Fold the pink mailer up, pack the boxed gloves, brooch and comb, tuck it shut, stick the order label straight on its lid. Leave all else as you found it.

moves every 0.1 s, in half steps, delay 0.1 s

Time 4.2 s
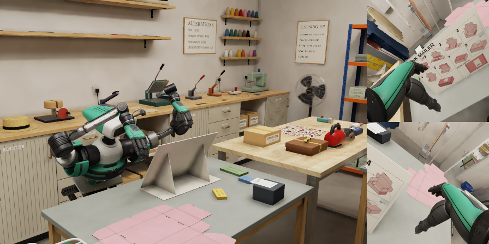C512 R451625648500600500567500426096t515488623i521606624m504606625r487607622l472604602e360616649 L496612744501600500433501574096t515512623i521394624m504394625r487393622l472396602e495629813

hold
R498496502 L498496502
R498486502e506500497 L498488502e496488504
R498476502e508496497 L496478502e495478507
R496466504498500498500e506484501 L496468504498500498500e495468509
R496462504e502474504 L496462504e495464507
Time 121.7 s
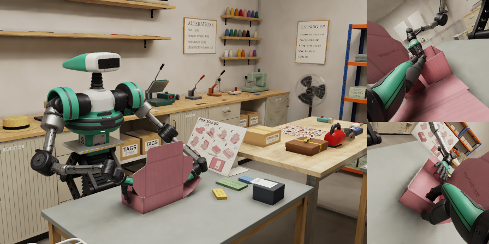C512 R446673628512599511571483569026t514523625i523564624m506564624r490544555l478542551e348634630 L487680667454585475562551560028t550395575i527356597m504347602r483355597l461378587e480628755

R502500498506500495500t501501500i501507500m500506500r500496505l501498505 Lt504502501l499500498
R502502500504500498500i501504500m500504500r500499506 L497522506t505502501l498497496
Ri501502501r500500506l500500503 L496520504t504501501l498497494
Rt500501500i500499501m501500501r500500507 Ll499498495
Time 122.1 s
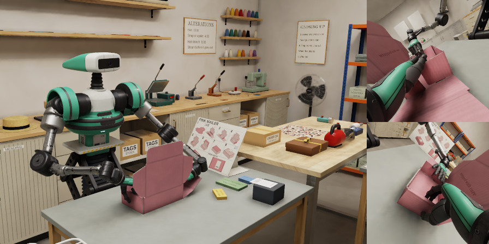C512 R446672628516598515570478568034t515523624i524573625m506573625r490540562l479539556e347634631 L487680667454585476562550560029t552396574i527356597m504347602r483355597l461379588e480628755

Rm501498500l500500502 Lt499500501
Ri500497500m500497500r500500506 Ll499498497
Ri500497500m500497500r500501505l501500502 L496518504t498500501l500499500
Ri500497500m500497500 Lt500501501
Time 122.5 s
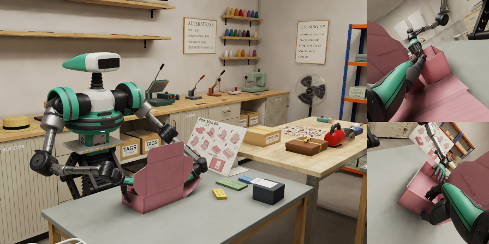C512 R446671628516598514570478568033t515524624i524572626m507572625r490539566l478539559e347634631 L487680668453585476562550561028t551394574i527356597m504347602r483355597l460377583e480628754

R500504502t500504500i500498500m499500500r500501502 Ll500501502
R498494502502500502500i500499499r500501501 L498520504
R496484500504498500500t500504500 Lt501501502l500502502
R496482498504498498500t500502499i499497499m500498499r500500499
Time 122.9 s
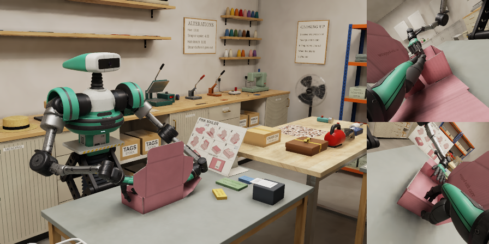C512 R446670628516597515570478568031t515526625i524571625m506572626r490540567l479539560e347634631 L487681667454585476562551560027t549394574i527356597m504347602r483355597l460376583e480628754

R498488496504500498500t501510498i499492499m500493498r500500497l500501498 Ll500502502
R497496494504500498500t501517495i499489498m500490497l500500497 Lt502502502l500501502
R495502492504500498500t502519494i499489498m500491497r500500497 Ll500501502
R497504494504500498500t501517495i499491498m500493498r500500497l501500497
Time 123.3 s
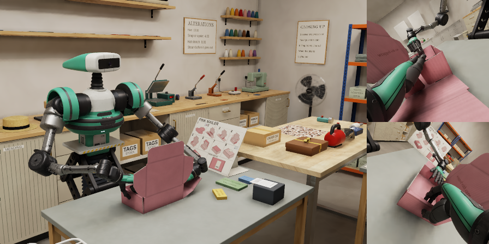C512 R445668627518597518569474568019t515532623i524566625m506566624r491540564l479539558e346634631 L487681667454585476562551560027t549394574i527356597m504347602r483355597l460377584e480628754

R498506496504500498500t501512496i499491498m500494498 Ll499501501
R500508498m500494499r499500497l501501498 Ll499501502
R500510498t501509497i499491497m500494498r499500497l500500498
R500512498t501510497m500493498l500500498 Lt502501501l500502503
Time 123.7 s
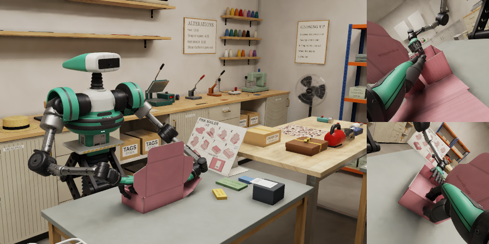C512 R444669626520596520569472567011t515537622i523563625m506563624r490540561l479540555e345634631 L487680667454585476562551560028t549394575i527356597m504347602r483355597l460376584e480628754

R500516498i499491498r500501497l500500498
R500522498498500502500l500501498
R500524498 Ll499502502
R500524498498500504500
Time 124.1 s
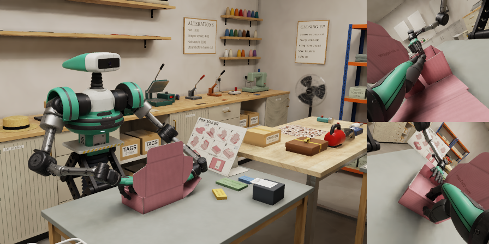C512 R444670626521596519569472567011t515538622i524563625m506564624r490541558l479540552e345634632 L487680668454585476562551560027t549394574i527356597m504347602r483355597l460377585e480628754

Rr500501499l500501499
Rt501511496i499491497
Ll500501501
R500518498500500502500t502517494i498488496m499490497r500501499 Lt503502501
R500512500502500500500t503520491i497486495m499488495
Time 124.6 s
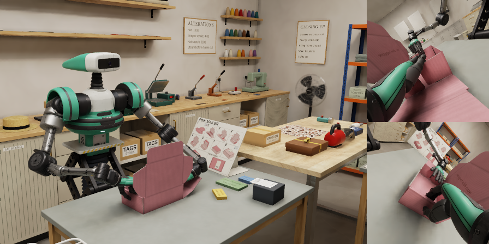C512 R444670626520596519569472567011t516538621i524564625m506564624r490542557l478541551e345635632 L487680668454585476562551560027t549394574i527356597m504347602r483355597l460378586e480628754

R500506498506500497500i498485495
R500502498509500493500t503520491i498485495 Lt503501501
R502500498509500493500 Lt502501501
R502500500507500493500
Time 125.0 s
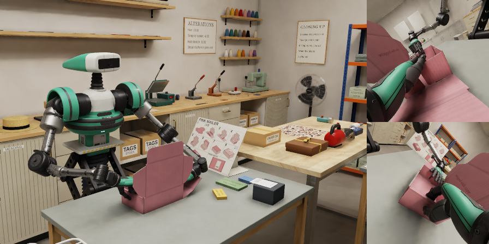C512 R444670626523595522568468566010t515539621i524564625m506564624r490543556l478541551e344635632 L487680667454585476562551560028t549394574i527356597m504347602r483355597l460378585e480628754

hold
hold
hold
hold
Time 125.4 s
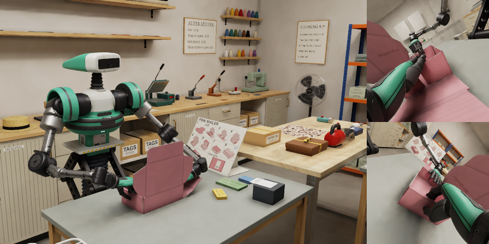C512 R444670626526593525567464565009t515539621i523563625m506563624r490543556l478541551e344636633 L487681667454585476562551560027t549394574i527356597m504347602r483355597l460377585e480628755

Ll500500501
hold
hold
Ll499501501
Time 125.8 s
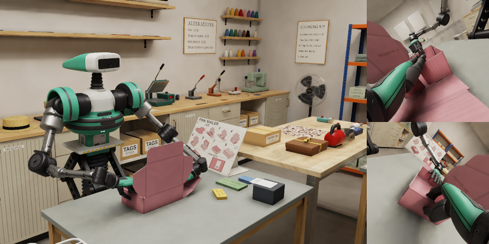C512 R444670626526593525567464565009t515539622i523563625m506563624r490543556l478541551e344636633 L487680667454585475562551560027t549394574i527356597m504347602r483355597l460376584e480628755

hold
R502502500498500502500i498488496 Ll499502502
R504504500495500507500 L497520506l499501501
R504506502489500511500t502519492m500490496 Ll499501501
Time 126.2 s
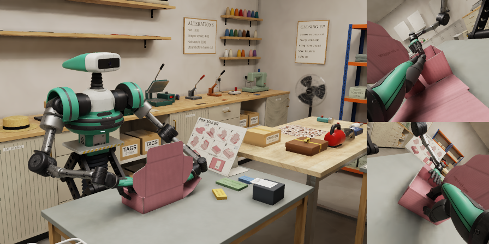C512 R444670626525594524567465565009t515539621i523562625m506563624r490543556l478541551e344636633 L487680667454585475562551560027t549394574i527356597m504347602r483355597l460377585e480628755

R504508502485500515500 L496520504
R506510501484500518500 Ll499500499
R506514501484500520500
R504516502484500518500
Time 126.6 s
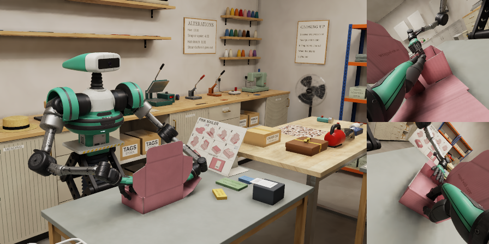C512 R444670626516597516570477568009t515538622i523562625m506562623r490543556l478541551e346634631 L487680668454585475562550560027t549394574i527356597m504347602r483355597l460378587e480628755

R504520502484500518500
R502522500486500517500 Ll500499497
R502524500487500515500i499490497m500493498 Ll500499497
R502528498489500513500 Ll499498496
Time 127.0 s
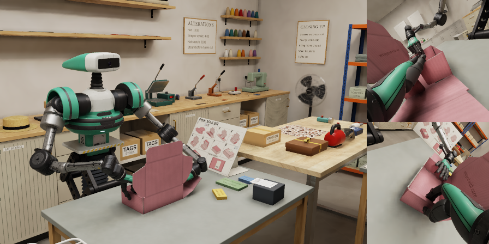C512 R444670627506600505571493570009t515538622i523562624m506562622r490543556l478541551e348632629 L487680668454585476562550560027t549394574i527356597m504347602r483355597l460379587e480628755

R502530498491500511500 Ll499498495
R500530498493500511500 Ll499497494
Ll499497494
Ll498497493
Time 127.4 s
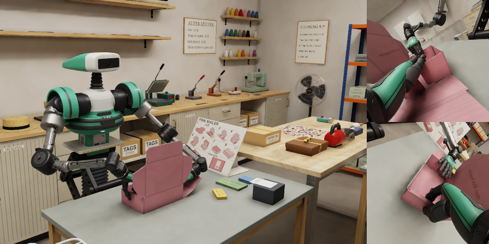C512 R445671627500600498572501570010t516537622i523562624m507562623r490543556l478541551e350631628 L487680668454585476562551560027t549394574i527356597m504347602r483355597l460377585e480628754

Ll498497493
Ll498497494
Rt502519493 Ll499498494
R498528496504500500500t502514495i499492498m499495499 Ll499498494
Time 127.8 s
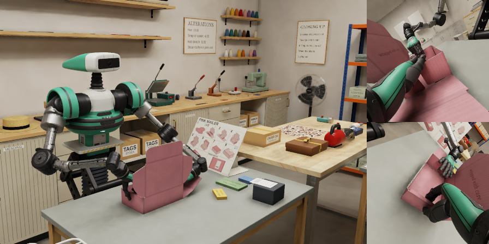C512 R445671627499600498571502570010t516537622i523562624m507562623r490543556l478541551e351631628 L487680668454585476562551560027t549394574i527356597m504347602r483355597l459373580e480628754

R498528496508500497500t501511496i499494498m499496499 Lt502502502l499498495
R497526494508500495500t501510497m500497500 Ll499499495
R495524494508500495500t501509498i500495499m500498500 Ll499499496
R496522496506500497500t501508498i500496499 Lt502501502
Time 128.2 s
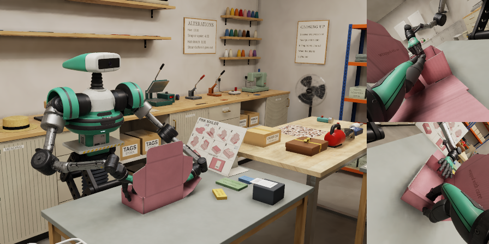C512 R445672627503600502571497570011t515536622i523562624m506562623r490543556l478541551e349632628 L487681668454585476562551560027t548394574i527356597m504347602r483355597l458371576e480628754

R496524496504502500500t501508498 Ll500502503
Rm500498500 L496518502t502502502l501503505
R495526494502500502500t501507497 Lt502502502l501504506
Rt501507498m500499500 L498520502l501503505
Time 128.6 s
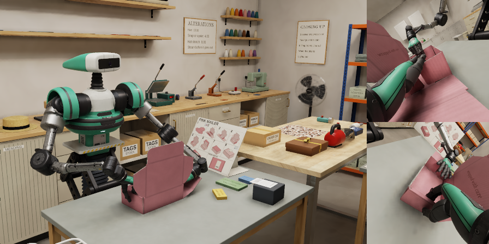C512 R445672627506600504571493570012t516534623i523562624m506562623r490543555l478541551e348633629 L487681668453585477561551561027t549394574i527356597m504347602r483355597l459372576e480628754

R495528494
Rt500507498i500497500 Ll500502504
Ll500502504
Ll500503504
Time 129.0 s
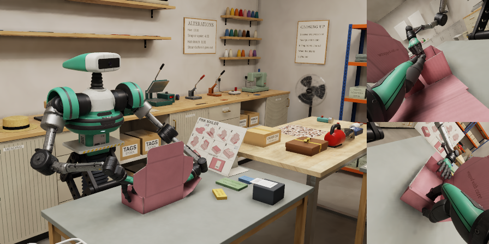C512 R445673627507600504571492570013t516534623i523562624m506562624r490544555l478541551e348633629 L487681668453585476562551560027t548394574i527356597m504347602r483355597l460374580e480628754

Lt502502502
Rt500509498i499496499 Ll500503504
R493526495506502503500t501519493i499491496m500494497r500499502l500500501 Ll500504504
R493526495506502501500t503529487i498486494m499488495
R493526493506502501500 Ll500502502
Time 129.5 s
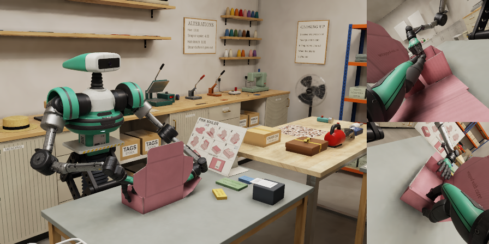C512 R445673627507600504571492570012t516534623i523561625m506562623r490544555l478541551e348633629 L487681668454585476562551560027t548394574i527356597m504347602r483355597l460377584e480628754

R493524493508502501500t503530486i498485495m499488495r500499501 Ll500499500
Rl501500500
R493526495 Ll500501501
Rr500499500 Ll500501502
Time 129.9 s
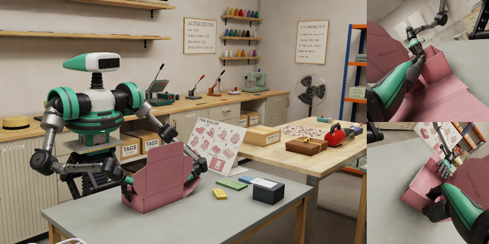C512 R445672627509599506571489570011t516535623i524561625m506561623r490544556l478542551e348633630 L487680668454585476562551560027t548394574i527356597m504347602r483355597l460377584e480628754

R493528495
Ll499501502
Lt502501501
L496522504l499501501
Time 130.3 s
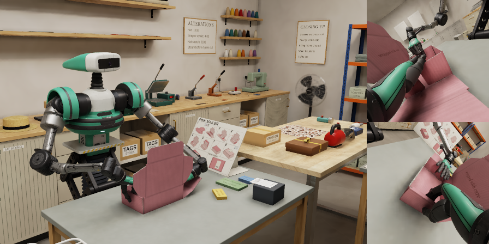C512 R445672627510599506571489570010t516535623i524560625m506560623r490544556l478542551e347633630 L487680668454585475562551560028t548395575i527356597m504347602r483355597l460376584e480628754

hold
hold
R493528493 L496516502
R495530492 L496510502l500502502
L496504502
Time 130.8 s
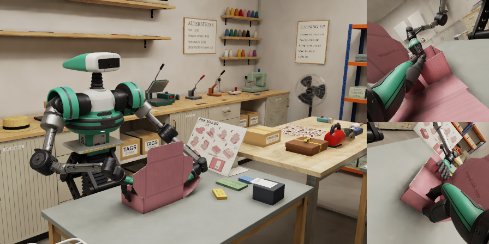C512 R445672627510599506571489570010t516535623i524560625m506560623r490544556l478542551e347633630 L487680668454585476562551560027t548394574i527356597m504347602r483355597l459376584e480628754

L496500500l501502502
L498496498
R495532492 L500494498t502500500
L500496498t502500499l500501501
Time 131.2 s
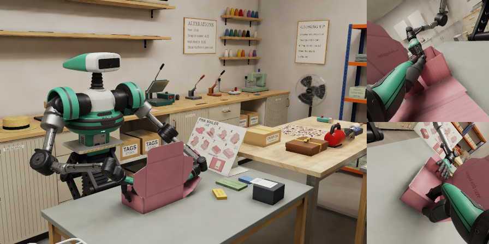C512 R445673627510599505570489570010t516535623i524560625m506560623r490544555l478542551e347633630 L486679668453585477562550561028t549395575i527356597m504347602r483355597l460378586e480628755

R495534494505502506500 Lt504500499
R495536494 L502500496t504501499
R495536494503502508500 Lt504501500l500499499
R495538494 L504500496
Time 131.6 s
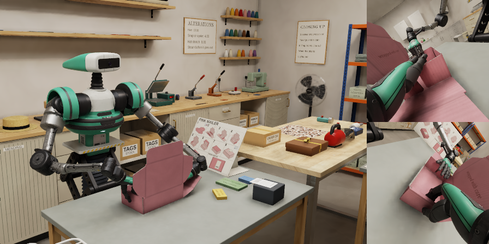C512 R445673627510599505571489570010t516535623i524560625m506560623r490544555l478542551e348633630 L486678669453585477562550561029t554395574i527356597m504347602r483355597l460379587e480628756

R495540494503502508500 Ll500498498
Ll500499499
Lt501500500
hold
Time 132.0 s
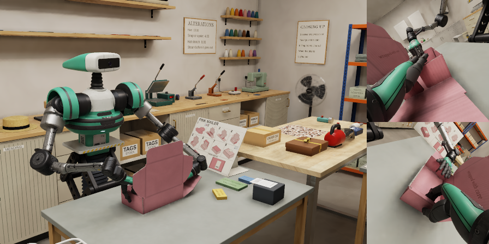C512 R445673627508600504571491570010t516535623i524560625m506560623r490543555l478541551e348633629 L486678669453585477562550561029t556396575i527356597m504347602r483355597l460377585e480628756

Lt499500500
Lt497499500
hold
Lt499499500
L505504493t501500500
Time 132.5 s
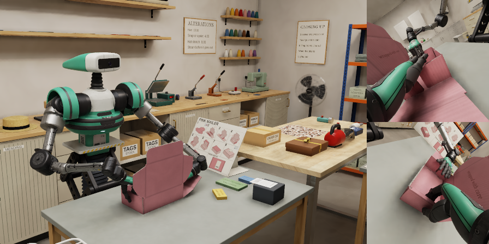C512 R445673627508600504571491570010t516535623i524560625m506560623r490543555l478541551e348633629 L486678669453585477562550561029t555396575i527356597m504347602r483355597l460377585e480628756

hold
Lt501500500
Lt502501500
Lt499500500
Rt503529487i497487495m500490496 L504504496
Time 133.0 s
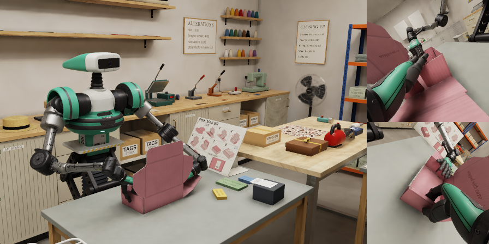C512 R445673627508600504571491570010t516535623i524560625m506560623r490543555l478541551e348633629 L487678668453585477561550561030t557397574i527356597m504347602r483355597l460377585e481628755

Rt502522491i497490496m500493497
Rt501518493i498492497m500495498
R495542492506502503500t501515495i499494498m500496499 Lt501500500
Rt500513496i499495498m500497499
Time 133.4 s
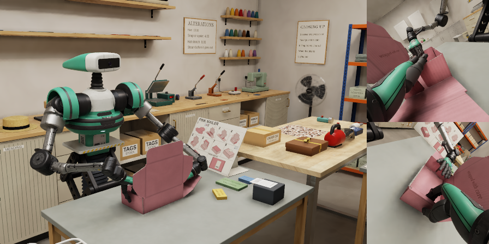C512 R445673627508600504571491570011t516534623i523560624m506560623r490543554l478541551e348633629 L487678668453585477561550561029t555396574i527356597m504347602r483355597l460377585e480628755

R493542493506502503500t500511497i499496499m500498500
Rt500510497m500499500
R493542493i500497499
R493544493t500510498
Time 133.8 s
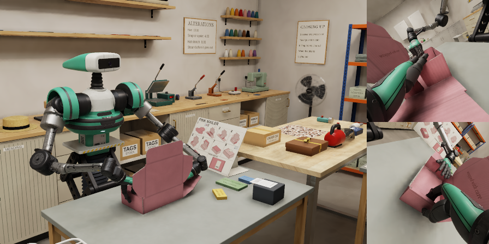C512 R445673627510599505571489570013t516533623i523560624m507561624r490543554l478541551e347633630 L487678668453585477562550561029t556396574i527356597m504347602r483355597l460377585e481628755

Rt500509498
Ri499498500m499500500
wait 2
R493538493507502505500t500512496i500496499m500498499
R495534492504502504500t501523491i499491497m500493497r500499503l500500501
R495526494500502498500t503532486i498486495m500488495
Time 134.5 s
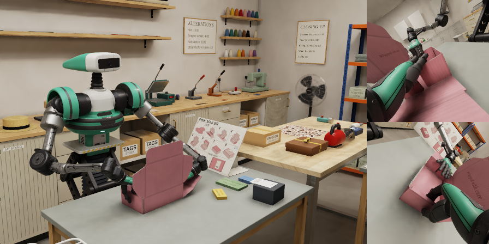C512 R446673627511599504570489570013t516532624i523560625m506561624r490543554l478541551e347633630 L487678668453585477562550561029t556396574i527356597m504347602r483355597l460377585e481628755

R496520496493504493500t503532485i498486494r500500502
R496514498489504487500t502532485i498485494l500500499
R496508500484504483500m499488494
R496504502484504481500 L500500498
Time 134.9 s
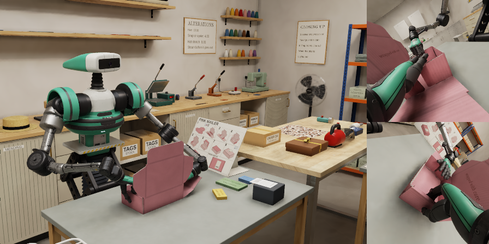C512 R445673626517598497571490570010t517535623i524560625m507560624r490544556l478541552e343634631 L487679668453585477561550561029t556396574i527356597m504347602r483355597l460377585e481628755

R498502502488504479500m499488494
R498502502492504481500
R498502502494502482500t503528487m499488494
R498502500499502488500
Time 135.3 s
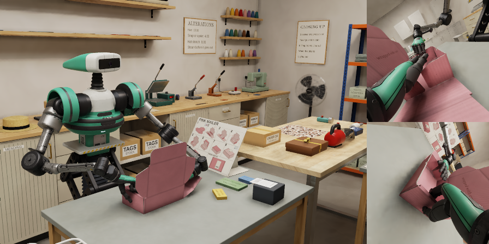C512 R445673626530595488571486569006t517538623i524559624m507560624r490543556l478541551e336635634 L487679668453585478561550561029t556396574i527356597m504347602r483355597l460377585e481628755

R498502500501502492500
Rt503527487i497485495m499485493
hold
hold
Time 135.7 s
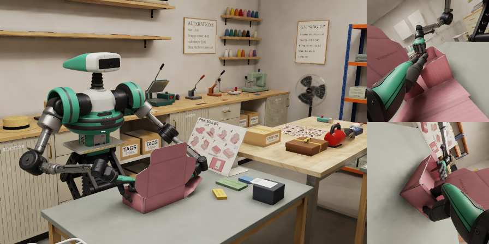C512 R445673626536593487571482568005t517539622i524558624m507559624r490543556l478541551e333635636 L487679668453585478561550561029t556396574i527356597m504347602r483355597l460377585e481628755

hold
R502504498505498510500
R504508498508496519500
R504512496510496523500
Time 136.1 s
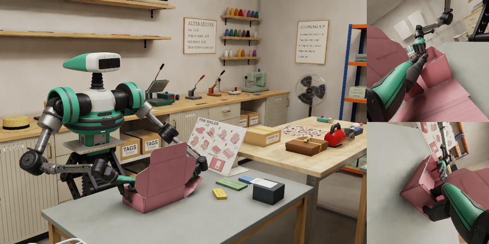C512 R445673626534594489571483568004t517539623i524558625m507559624r490543556l478541551e334635635 L487679668453585478561550561029t556396574i527356597m504347602r483355597l460377585e481628755

R502516496510496523500
R501520494510498523500t504529486i496486494m498487493
R501524494512498523500
R499528494512500521500t503530485m499489494
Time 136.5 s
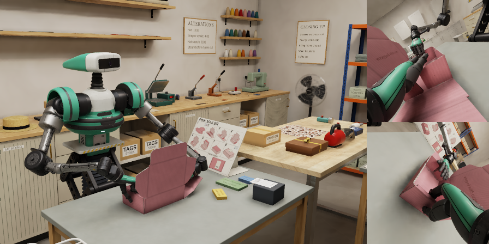C512 R446673627521598495571489570004t517538623i524557625m507557624r490543554l478541551e341634631 L487679668453585477561550561029t556396574i527356597m504347602r483355597l460377585e480628755

R499530494512500521500
R499534492510500519500
R497538490510502519500
R497540490512502517500
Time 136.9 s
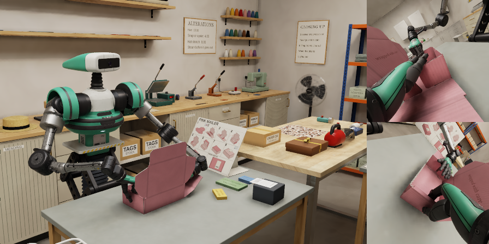C512 R446673627512599499570493571004t516537624i522556624m507556623r490543553l478541551e346633630 L487678668453585477562550561029t556396574i527356597m504347602r483355597l460377585e480628755

R497542490
R497542490511502513500 Lt501500500
R495542490
Lt499500500
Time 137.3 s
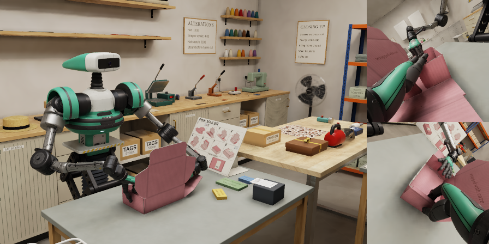C512 R446673627509600499570494571004t516536624i522555624m507555622r491543553l478541551e348633629 L487678668453585477562550561029t556396574i527356597m504347602r483355597l460377585e481628755

Lt497499500
Rt503529486i499489495m499492496
Rt502526489i500491496m499494497 Lt499500500
R493544491t502523491i500493497m499496498
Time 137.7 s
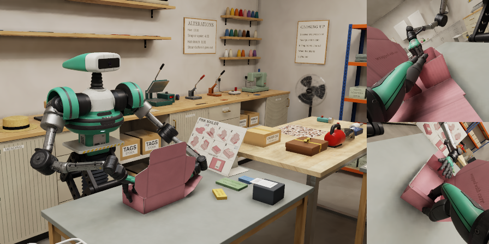C512 R446673627508600499570495571004t516536624i522555624m507555622r491543552l478541551e348633629 L486678668453585477562550561029t554396574i527356597m504347602r483355597l460377585e480628755

R493544493t502521492 Lt502501500
Rt501520493i499494498m499497499 Lt500500501
R491546493t501519493i499495498
Rt501518493m500498499 Lt501500500
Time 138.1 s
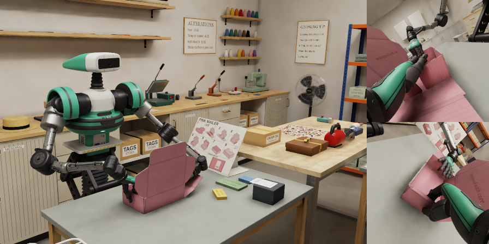C512 R446673627508600499570494571005t516535624i523555624m506555623r491543552l478541551e348633629 L487678668453585477561550561029t555396574i527356597m504347602r483355597l460377585e481628755

R489546495i499496498
Rt501517494 Lt502501500
Lt499500500
Lt500500499
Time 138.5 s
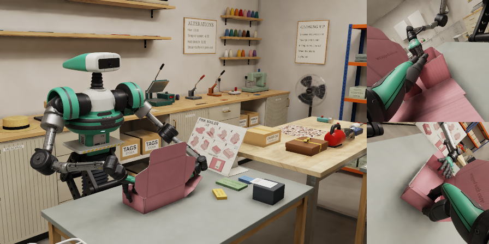C512 R446673627508600500571494571006t516535624i523556624m506556623r491543552l478541551e348633629 L487678668453585477562550561030t556396575i527356597m504347602r483355597l460377585e481628755

Rm500498499 Lt499500500
Rt501516494 Ll500499500
Lt499500500
L501504494502500502500
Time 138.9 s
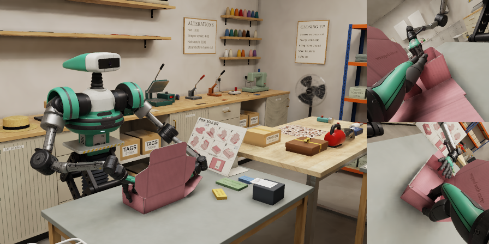C512 R446673627508600500571494571006t515535624i523556624m506556623r491543552l478541551e348633629 L487678668453585477562550561029t555396574i527356597m504347602r483355597l460377585e481628755

R489542495 L502504496504500504500
R489538495 L502504496507500507500t501500500l500501501
R489534495 L502504496509500507500
R489532495 L501506494509500507500t501500500
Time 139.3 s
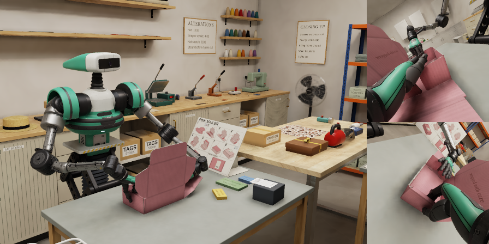C512 R446673627508600500571495571006t515535624i523556624m506556623r491543553l478541551e348633629 L487679669450584480560550562029t555396574i527356597m504347602r483355597l460377585e481628754

R489528495r499500503 L502506496509500507500l500499499
R489526495 L500506498507500507500
Rt502517494 Ll499499498
Ri500494498 Ll499500499
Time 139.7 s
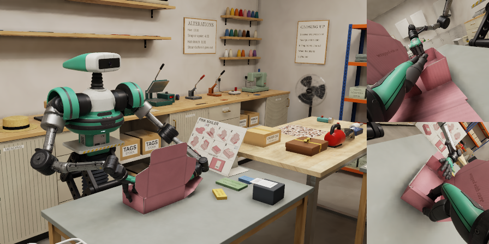C512 R446672627507600501571495571006t515536624i523557624m506557623r490543553l477542551e348632629 L487678669447583482558550564029t555396574i527356597m504347602r483355597l460376584e481628752

Ll499499499
Ll500501501
R491528495 Ll500502502
Ll500502503
L500510496
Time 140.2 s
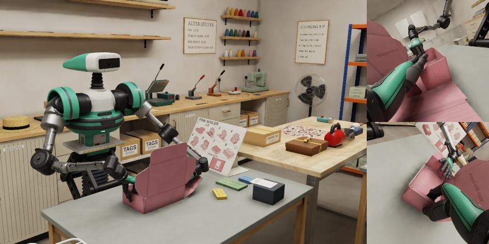C512 R446672627507600501571494570006t515536624i524556624m506557623r490543554l477542551e348632629 L487678669448583482558550564029t555396574i527356597m504347602r483355597l460377584e481628752

Ll500502502
L500512498l500503503
hold
L500510498506500503500l499500499
hold
